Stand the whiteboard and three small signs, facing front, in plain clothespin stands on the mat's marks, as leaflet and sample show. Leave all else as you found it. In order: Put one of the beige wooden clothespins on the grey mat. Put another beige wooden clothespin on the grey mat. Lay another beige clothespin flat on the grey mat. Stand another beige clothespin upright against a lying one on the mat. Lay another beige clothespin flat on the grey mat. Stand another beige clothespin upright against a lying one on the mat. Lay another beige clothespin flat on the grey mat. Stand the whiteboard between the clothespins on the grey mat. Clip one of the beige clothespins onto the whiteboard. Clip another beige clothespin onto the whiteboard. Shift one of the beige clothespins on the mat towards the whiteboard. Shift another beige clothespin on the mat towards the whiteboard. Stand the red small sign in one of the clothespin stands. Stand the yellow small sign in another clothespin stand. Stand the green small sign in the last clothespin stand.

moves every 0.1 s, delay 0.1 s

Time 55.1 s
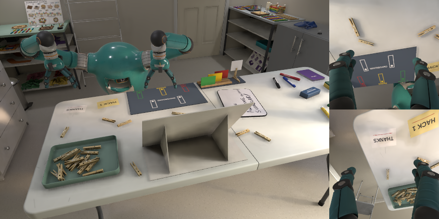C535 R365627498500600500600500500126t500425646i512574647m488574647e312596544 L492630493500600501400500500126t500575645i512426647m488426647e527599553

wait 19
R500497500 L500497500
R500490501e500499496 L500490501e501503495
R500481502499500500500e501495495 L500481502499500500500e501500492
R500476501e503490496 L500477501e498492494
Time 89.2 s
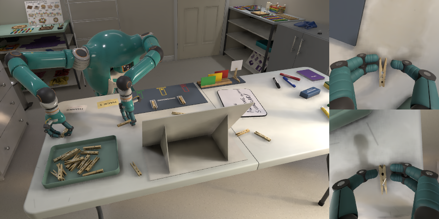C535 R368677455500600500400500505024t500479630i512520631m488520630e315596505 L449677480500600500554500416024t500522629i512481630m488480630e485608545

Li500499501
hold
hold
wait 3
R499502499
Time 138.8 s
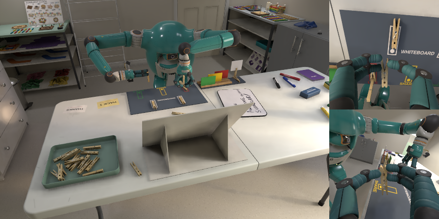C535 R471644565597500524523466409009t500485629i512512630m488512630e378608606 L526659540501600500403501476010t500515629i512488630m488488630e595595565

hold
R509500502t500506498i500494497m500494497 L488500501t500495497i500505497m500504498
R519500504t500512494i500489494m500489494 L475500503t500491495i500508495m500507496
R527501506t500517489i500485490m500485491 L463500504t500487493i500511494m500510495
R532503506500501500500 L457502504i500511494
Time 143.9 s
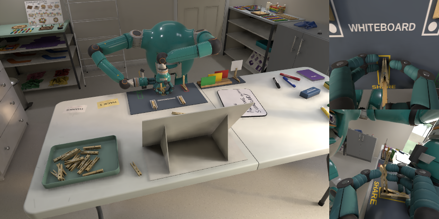C535 R491660569598502522521464409008t500486630i512511631m488511631e384619597 L494674549500600500401500484022t500520629i512481630m488481631e568603557

R500500499502500501500 L501483495
R501500497505500501500 L503479489
R502499494509500502500 L504478487
R502499492513500503500 L503480488
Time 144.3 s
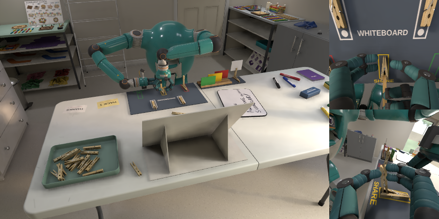C535 R491660567598502522521471407008t500486630i512511631m488511631e385619596 L496666545500600500401500484023t500521629i512481630m488481631e569599557

R502500492516500504500 L501484491
R501500492516500504500 L501489495
R501501493513500503500
R501502494509500502500 L500499500
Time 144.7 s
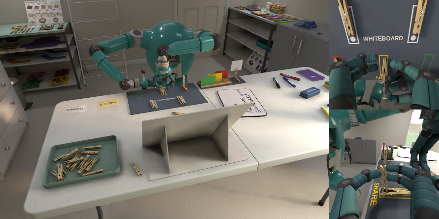C535 R492659564597502522523494403008t500486630i512511631m488511631e388617593 L496661543500600500401500484023t500521629i512480630m488481631e569597558

R501502497505500501500 L500500500
R500502499
hold
R500502500
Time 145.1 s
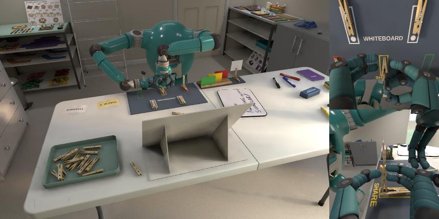C535 R492660563597502523523499403008t500486630i512511631m488511631e389617592 L496661543500600500401500484023t500521629i512480630m488481631e569597558

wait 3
R500501500t500514491i500488493m500488492
Rt500505497i500496498m500495498
Rt500499500i500501500m500501500
Rt500498500i500502500m500502500
Rt500497500i500503500m500503500
Rt500496500i500504500m500504500
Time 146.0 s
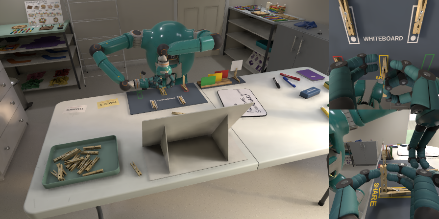C535 R492660563597502523523499403012t500484630i512513631m488513631e389617592 L496661543500600500401500484023t500521629i512480630m488481631e569597558

R500500500t500493500i500507500m500507500
Rt500496500
Rt500499500
hold
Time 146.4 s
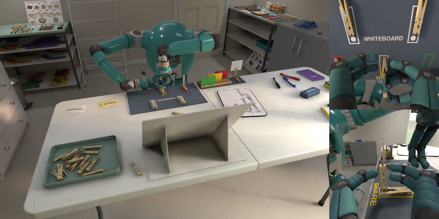C535 R492660563597502523523498403024t500478630i512519631m488519631e389617592 L496661543500600500401500484023t500521629i512480630m488481631e569597558

hold
hold
R491495498 L505495500m500499500
R483487497498500500500 L512490499500501500500
R483476496487500500500 L520489498500502500500
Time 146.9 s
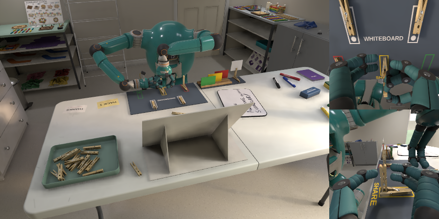C535 R490658562597502522523498403024t500479630i512520631m488520631e387615594 L498659543500600500401500484024t500521629i512481630m488480631e572596558

R488466497475499499500 L525491497500503500500
R493460498465497499500 L529492496500503500500e526492507
R496458500459496500500 L530492496500503500500e526492508
R493459501457494500500 L529493497500503500500e526497508
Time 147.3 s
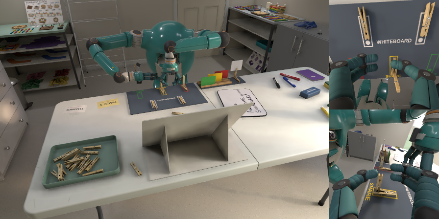C535 R485643561597511522525459412024t500479630i512520631m488520631e382606601 L509655541500600500401500488024t500521629i512480630m488480631e583593561

R486463502458493500500 L529494497500503499500
R475472502458491501500e490483521 L530493496500503499500
R466483502458490502500e490486522 L529493497500503500500
R461491503459488503500 L529494497500503500500
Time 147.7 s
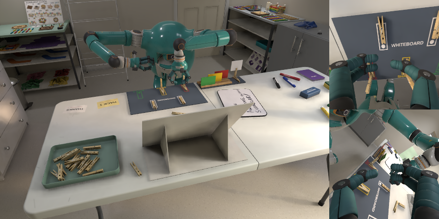C535 R479631562595524522532419451024t500479630i512520631m488520631e379600607 L520653540500600499400500492024t500521629i512480630m488480631e591593564

R460497503460486503500 L529494496501503499500
R459499503459483504500 L530493496501503499500
R460499503460482505500 L529493496500503500500
R460499503461480505500 L529493497500503500500
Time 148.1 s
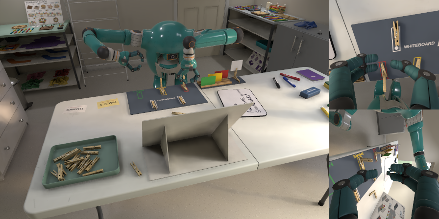C535 R459628563588544520539411523024t500479630i512520631m488520631e373597619 L534649538500600500400500497024t500521629i512480630m488480631e604593570

R461499503463478506500 L529493497500503500500
R460499503464476507500 L530494496500503500500
R460498504465474507500 L529494496500503499500
R460499504466472508500 L529493497500502499500
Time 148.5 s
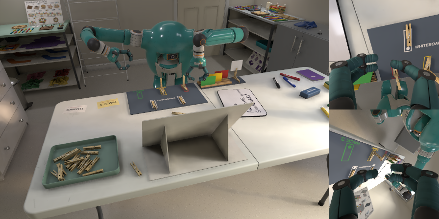C535 R441628564577562518528443577024t500479630i512520631m488520631e371596626 L547647537500600500400500502024t500521629i512480630m488480631e612593576

R460499503467470508500 L529493497500502500500e516495516
R461499503469469509500 L529493496500503500500e515495516
R461499503470467509500 L529493496500503500500e514500514
R461499503473466509500 L530494497500503499500e513502513
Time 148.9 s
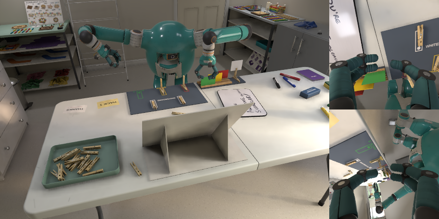C535 R423628566560578514491489599024t500479630i512520631m488520631e370595630 L560643536500600500400500506024t500521629i512480630m488480631e619592583

R461499504475465509500 L530494496500503499500e512501513
R461502504477463510500 L529493496500503500500e511500513
R462505503479462510500 L529493497500503500500
R462509503481462509500 L529493497500503499500
